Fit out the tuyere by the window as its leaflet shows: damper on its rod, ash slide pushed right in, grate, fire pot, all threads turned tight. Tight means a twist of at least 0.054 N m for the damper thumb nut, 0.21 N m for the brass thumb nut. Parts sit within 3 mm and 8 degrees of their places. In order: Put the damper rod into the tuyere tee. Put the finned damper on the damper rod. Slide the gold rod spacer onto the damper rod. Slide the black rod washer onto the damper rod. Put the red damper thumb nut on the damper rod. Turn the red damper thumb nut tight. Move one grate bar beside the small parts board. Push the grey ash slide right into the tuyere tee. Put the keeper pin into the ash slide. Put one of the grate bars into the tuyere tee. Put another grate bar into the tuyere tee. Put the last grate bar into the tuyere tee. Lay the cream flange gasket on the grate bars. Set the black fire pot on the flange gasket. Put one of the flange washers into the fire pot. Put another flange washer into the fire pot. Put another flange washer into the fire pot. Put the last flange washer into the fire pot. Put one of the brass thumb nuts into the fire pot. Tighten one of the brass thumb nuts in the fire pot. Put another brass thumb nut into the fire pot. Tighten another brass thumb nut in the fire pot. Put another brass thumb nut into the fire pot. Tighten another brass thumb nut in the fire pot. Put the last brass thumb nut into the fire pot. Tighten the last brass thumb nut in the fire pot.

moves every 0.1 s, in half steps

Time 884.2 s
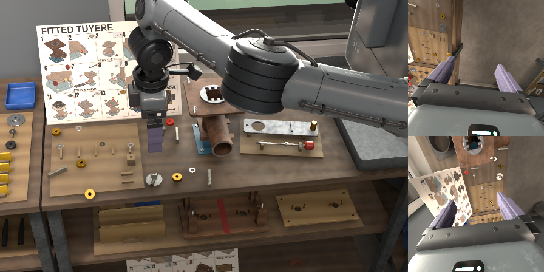C543 R481717578500600500516500401094e542613605 L480717478500600500516500401094e523632421

hold
B500500498
B501501493
B503502487
B505504480
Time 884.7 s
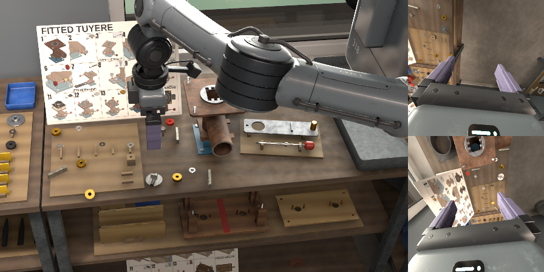C543 R483717580500600500514500401094e544613606 L479717480500600500514500401094e521632422

B506505473
B507506466
B509506460
B510507455
B511508450
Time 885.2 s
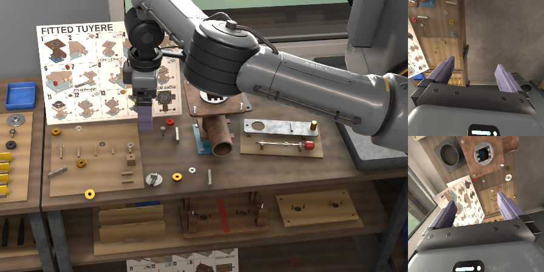C543 R495717594500600500498500400094e557613610 L476716496500600500498500400094e510632431

B512509444
B514510439
B515510435
B515511431
B516511427
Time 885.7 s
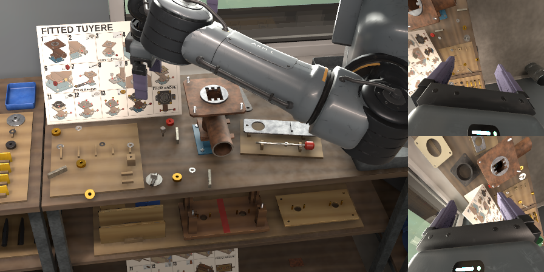C543 R518717612500600500473500404094e582613611 L475717521500600500473500404094e492632449

B517512425
B518512422
B518512420
B518512419
B518513419
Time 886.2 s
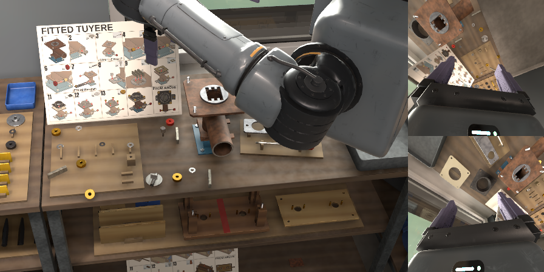C543 R552717626500600500445500417094e612613606 L484717552500600500445500417094e478632478

B518513418
B519513417
B519512419
B518512420
B517512422
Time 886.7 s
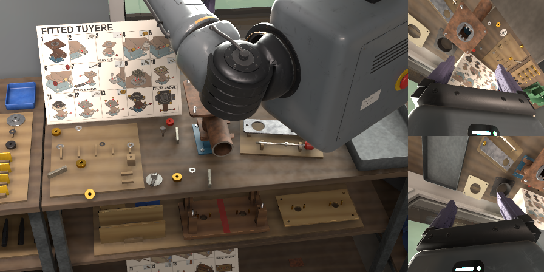C543 R589717628500600500422500438094e640613590 L501716579500600500422500438094e473632511

B516512425
B516511428
B516511432
B515510435
B513510440
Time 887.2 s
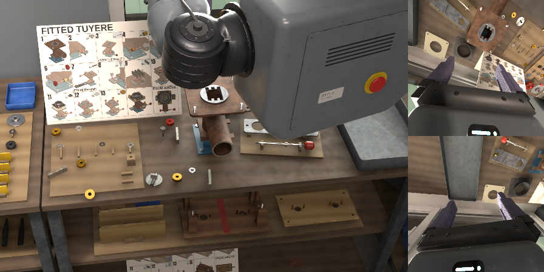C543 R620717620500600500408500461094e660613570 L522717597500600500408500461094e477632539

B512509444
B511508449
B510507455
B508506461
B507505467
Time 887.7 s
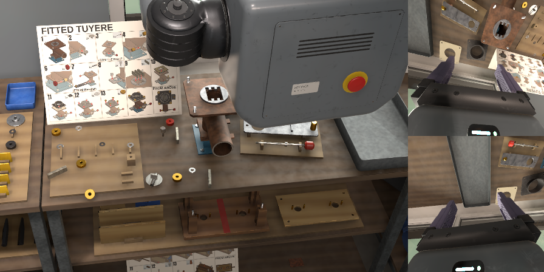C543 R638717612500600500403500477094e670613553 L538717605500600500403500477094e484632558

B506505474
B505504481
B503502487
B501501493
hold
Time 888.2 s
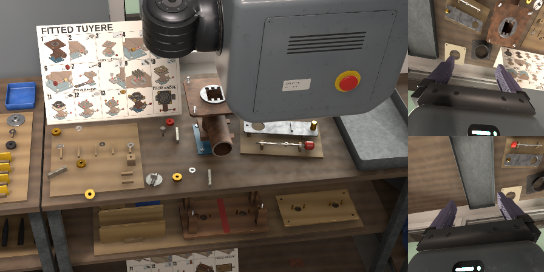C543 R645717607500600500401500484094e672613547 L544717608500600500401500484094e488632564

hold
hold
hold
hold
L500502498500502500500
L498508494498506496500
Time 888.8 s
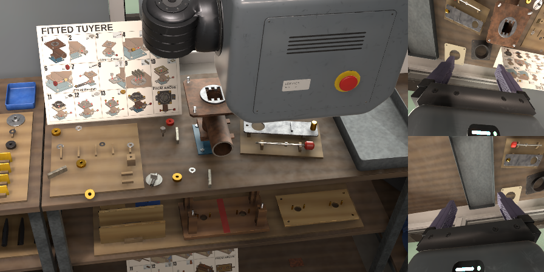C543 R645717607500600500401500483094e672613547 L544717607500600500401500484094e488632564

L497518488494512494500e478520503
L493524482493518490500e470532504
L494530474491524485500e456538501
L490536467491530483500e446548498
L486540463491534479500e438558496
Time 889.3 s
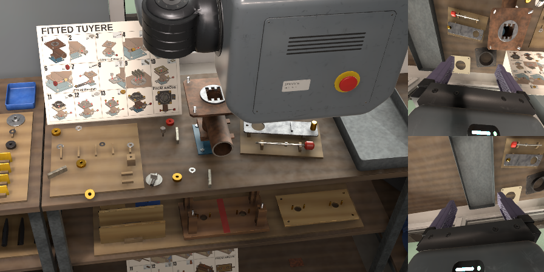C543 R645717607500600500401500483094e672613547 L543724601511599492401511504094e478641564

L485542461494536476500e432568492
L479544459496540472500e425576479
L473546454500542470500e422584471
L467544452504542468500e418582461
L459544449508540468500e417584449
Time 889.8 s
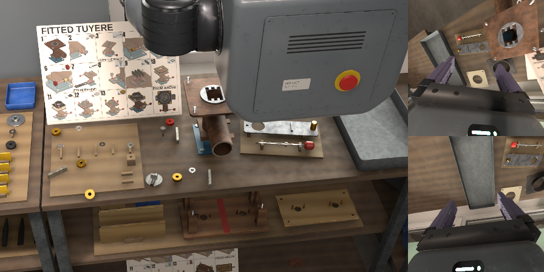C543 R645717607500600500401500483094e672613547 L537735591529594482413534536094e457662558

L449544449514540471500e416582434
L441544446518540471500e417576422
L435544446522538475500e420566413
L426542443525538480500e424558403
L420538439529538484500e429548395
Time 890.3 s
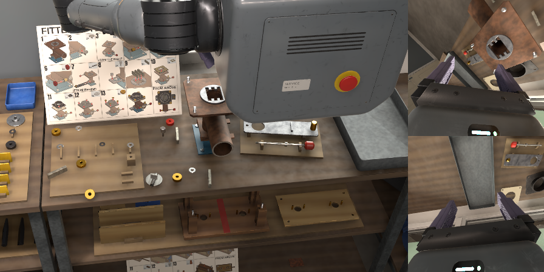C543 R645717607500600500401500483094e672613547 L518748574547586483448543574094e433682536

L416536436529536490500e435532394
L414532434528536496500e443518394
L414528434528536500500e449506396
L416522432528538504500e454494403
L420516435526538508500e462486411
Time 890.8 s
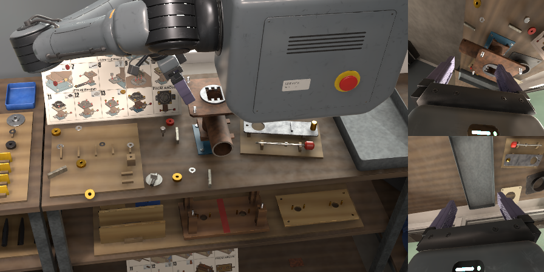C543 R645717607500600500401500483094e672613547 L494756556546588490481521596094e417686507

L426512437521536509500e467478420
L434508442517534509500e472472430
L441504448515532511500e478470442
L449500455511530511500e483472453
L458498461509526509500e487472461
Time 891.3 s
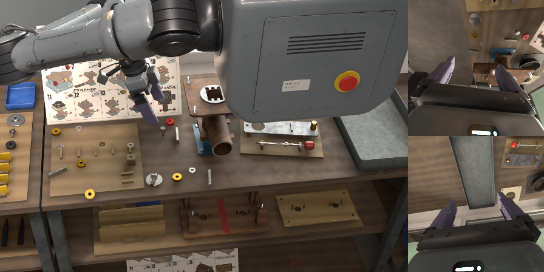C543 R645717607500600500401500483094e672613547 L476758541535593493512503599094e410678489

L468498470508520507500e490476469
L477498478504514506500
L489498487502508504500
L496500496
hold
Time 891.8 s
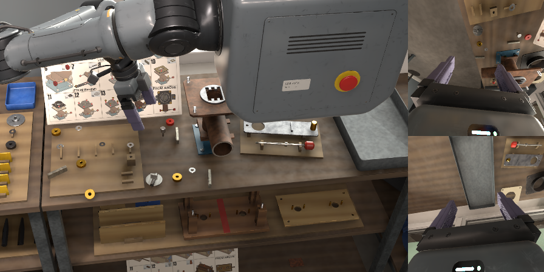C543 R645717607500600500401500483094e672613547 L470757536530595493523500597094e408674484

L500500500
hold
L500500500500502500490
L500512500
L500528500500500500466
L500554500
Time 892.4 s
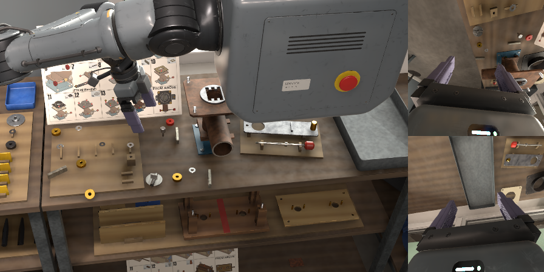C543 R645717607500600500401500483094e672613547 L470760536530595493524500597094e408676484

L500580500500500500460
L502594500500500500460
L502600500500500500460
L500598500502498500462
L502594498
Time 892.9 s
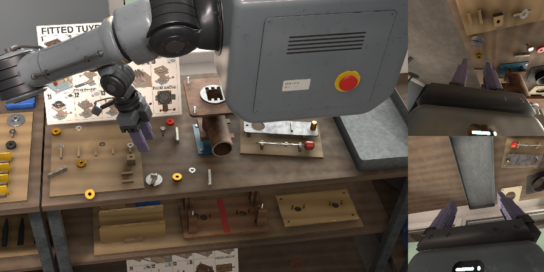C543 R645717607500600500401500483094e672613547 L470786536531595493523500597030e414688485

L502584498500500502500
L504572500
L504554500
L504534498
L504516498
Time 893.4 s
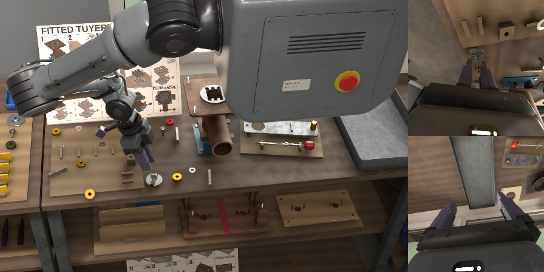C543 R645717607500600500401500483094e672613547 L471803536530595492524501597020e420698487

L502504500
hold
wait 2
R502500500
R506500498
R514500495
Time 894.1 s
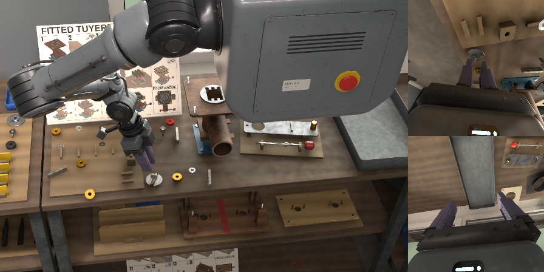C543 R645717607500600500401500483094e672613546 L472804536530595493523500597020e420698487

R525500492502502498500
R533502488502504498500
R539504485502504498500e520504475
R543504483502504498500e522504469
R544508477e524512469
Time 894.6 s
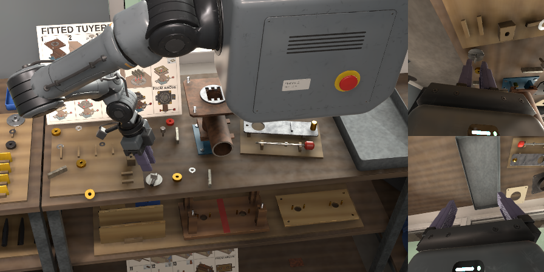C543 R654717604501600502401502486094e678614540 L472804536530595493523500597020e420698487

R546514471500502500500e528518464
R544518467e531522460
R539524462500502500500
R533532460500500502500
R525538458498498504500e531542462
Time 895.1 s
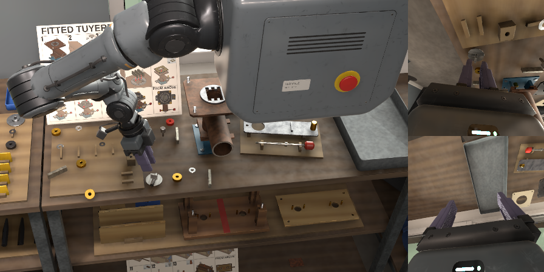C543 R666723594500600502401501487094e686622529 L472804536530595493523500597020e420698487

R513544457498494506500e528548464
R499550458498492506500e524554471
R485554459496488506500e522560477
R470556462495484508500e517564483
R456556465495482510500e515568487
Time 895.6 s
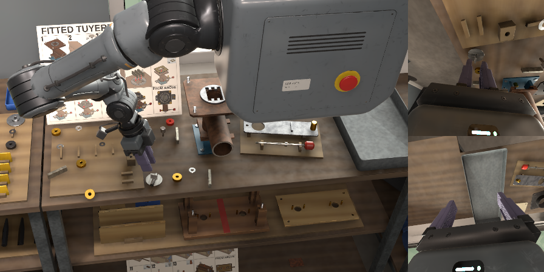C543 R665736583495600499402495480094e692637521 L472804536530595493523500597020e420698487

R444556470497478510500e508572497
R433554476497472510500
R425548481497470510500
R421542485499466508500e490564525
R415536488502462506500e484558535
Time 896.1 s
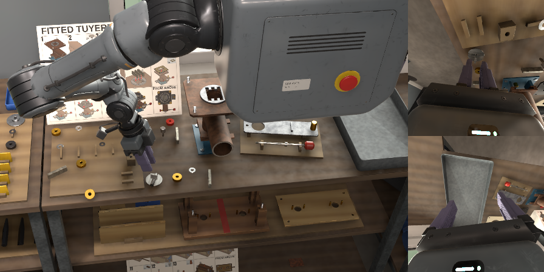C543 R645752576486599494413484453094e692656524 L472804536530595493523500597020e420698487

R414526492502460506500e479552541
R416522493502460504500e477546543
R422516497504458502500e473536548
R426510499506458500500e471528550
R434506500506458500500e469522550
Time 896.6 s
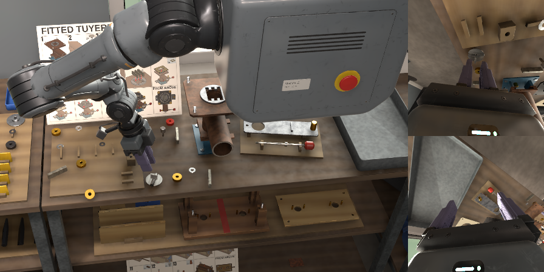C543 R622757575486599491439484422094e685668537 L472804536530595493523500597020e420698487

R442502500506458498500e469514550
R450498503508462497500e469506548 L500500500
R458496505508464495500e469502546
R466496506508466495500e469498542
R472496506508468495500e469496538
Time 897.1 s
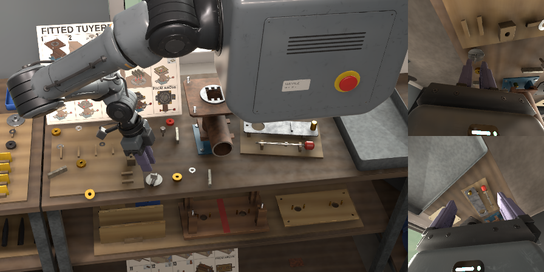C543 R609757576492600494471492404094e677670550 L472804536530595493523500597020e420698487

R476494506507472492500e476494534
R482494507506476494500e474492530
R488494505506480494500e482490523
R492496503504486494500e485492519
R494498504502490496500e489496513
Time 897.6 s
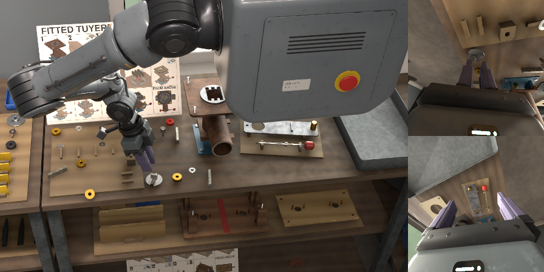C543 R604756578499600499492499400094e671668558 L472804536530595493523500597020e420698487

R496498504502492498500
hold
L500500500
hold
hold
R494516496500500500493e493496508
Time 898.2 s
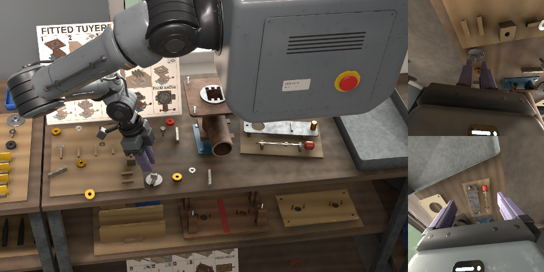C543 R603756578500600500496500400094e670667559 L472804536530595493523500597020e420698487

R489536491500500500475e487500513
R481560487e479522513
R473582480500500500460e471542512
R469596478500500500460
R469598478500500500464
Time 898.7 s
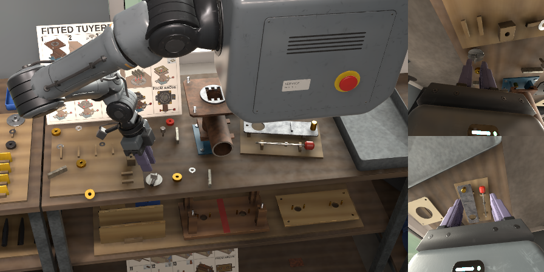C543 R597777574500600500496500400055e663675562 L472804536530595493523500597020e420698487

R469596478
R471594478
R475584480
R483572485e472536498
R490552493
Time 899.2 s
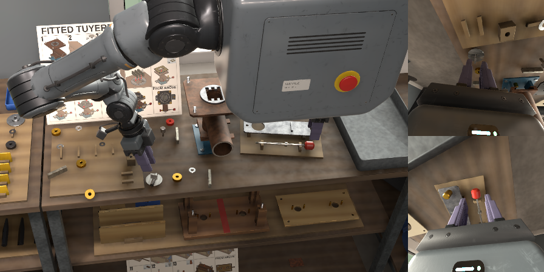C543 R590800569501600499496500400041e653689563 L472804536530595493523500597020e420698487

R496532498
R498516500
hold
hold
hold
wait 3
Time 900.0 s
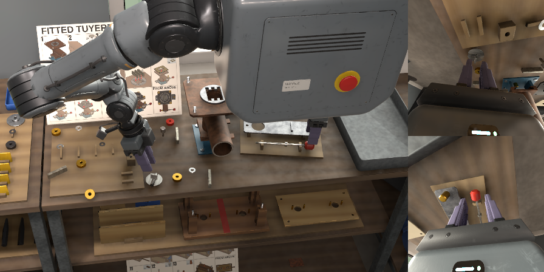C543 R590803569500600500496500400041e652692562 L472804536530595493523500597020e420698487

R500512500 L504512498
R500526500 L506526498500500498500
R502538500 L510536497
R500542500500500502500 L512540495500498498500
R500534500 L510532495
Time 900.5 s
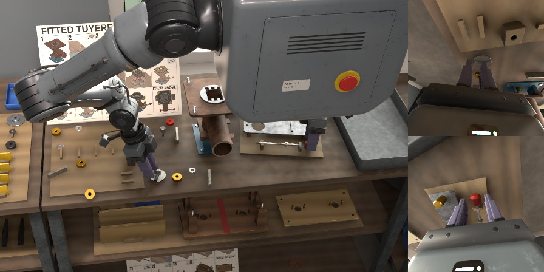C543 R590811569500600500496500400041e649695561 L474812535531595493523500597020e423702488

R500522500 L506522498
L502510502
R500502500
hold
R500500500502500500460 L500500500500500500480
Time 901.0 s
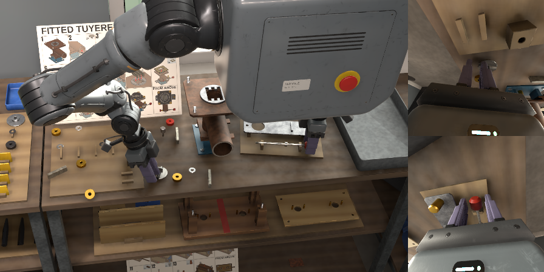C543 R590814569500600500496500400041e648697561 L475815535531595493523500597020e424704488

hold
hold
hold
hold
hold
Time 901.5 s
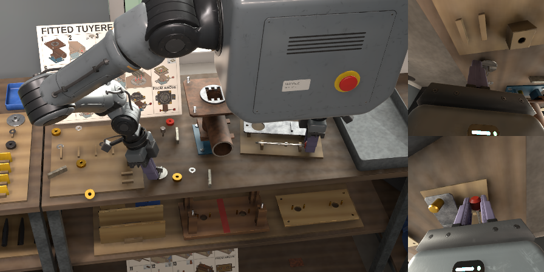C543 R590814569500600501496501400024e649697561 L475815535531595493523500597000e424704488

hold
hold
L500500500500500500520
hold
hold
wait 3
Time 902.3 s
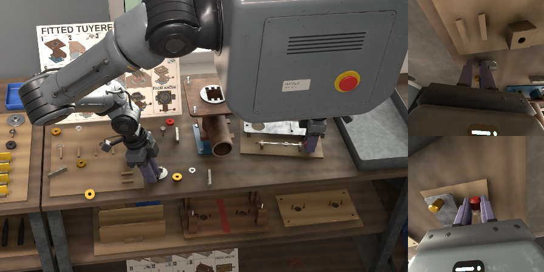C543 R590814569500600501496501400024e649697561 L475815535531595493523500597020e424704488

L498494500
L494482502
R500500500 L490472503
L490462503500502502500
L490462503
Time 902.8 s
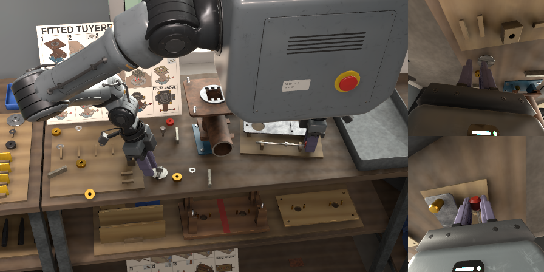C543 R590814569500600501496501400024e649697561 L473807536530595493523500597020e422701487

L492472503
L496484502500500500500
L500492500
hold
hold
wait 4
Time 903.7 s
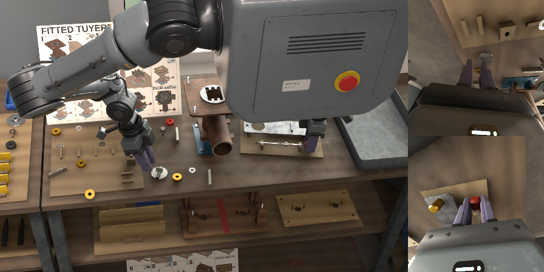C543 R590814569500600501496501400024e649697561 L472804536530595493523500597020e420698487

R500486500 L504498504502500506500
R500472500 L507494509503500512500
R502462494 L515488515505500520500
R501456484e516478505 L521486519506498528500
R502450464 L525490522506498530500
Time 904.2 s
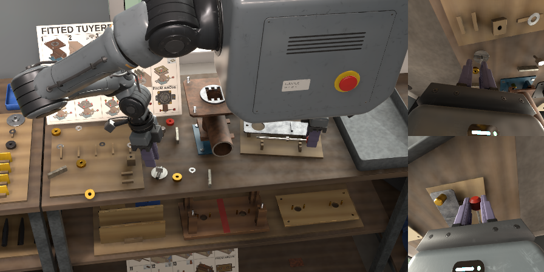C543 R590806567499600501496501400024e652693561 L475802539516599496523500597020e422701489

R504448446498500500500 L521496519504498526500
R506454436 L511508513503500516500
R504460440 L504518502501500508500
R501472454 L500514500
R502484472
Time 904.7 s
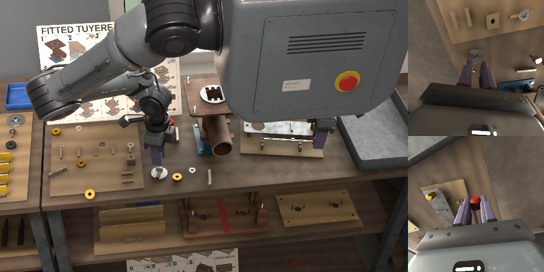C543 R591794552500600500496500400024e658690559 L478804541502600499522500598020e427706493

R499492488
hold
hold
R500500500
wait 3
L500512500
